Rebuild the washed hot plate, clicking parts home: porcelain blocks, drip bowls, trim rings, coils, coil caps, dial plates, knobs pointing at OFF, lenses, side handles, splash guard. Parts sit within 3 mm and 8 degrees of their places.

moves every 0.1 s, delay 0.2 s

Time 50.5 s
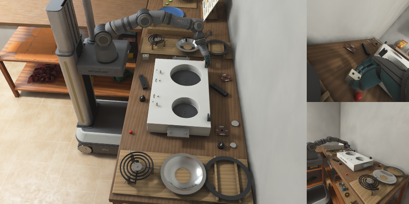C548 R580778585522597497514494401020t512521605i518555605m504553606e486718608

Rt502524492i499487496m500496498
R500499499t502521493i499487496m500494498
R500495499i499486495m500493497
R500488499
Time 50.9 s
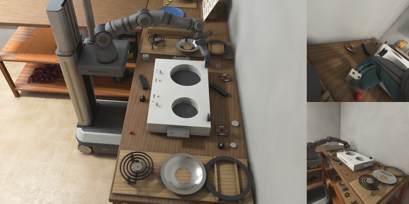C548 R580778585522597498514494401017t512525605i518554605m503555605e486718608

R499476499
R497464497
R492451489500496500500
R485445480500490500500
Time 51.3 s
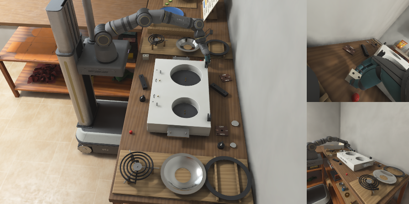C548 R580772584522597497514494401017t512525605i518554605m503554605e485715608

R477450469500477500500
R470462461500464500500
R462477452501455500500
R457488447501451500500
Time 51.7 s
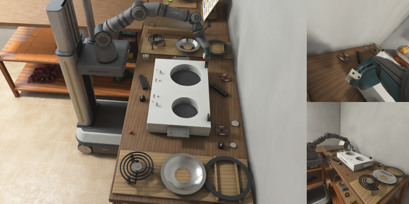C548 R574757577522597502533494406017t512525605i518554605m503554605e475699603

R456495447500452500500
R458498448500454499500
R461499450499456499500e457495433
R463498449500457498500
